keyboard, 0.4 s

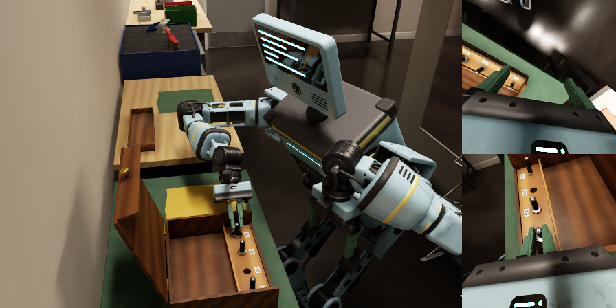R 15 800 945, 13 67 -73, -98 1 -17, 13. L 231 659 736, 0 100 0, 50 0 -86, 110. Base. Camera 871, 0 51 86, 100 0 0

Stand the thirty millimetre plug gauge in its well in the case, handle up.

R> f1 z15
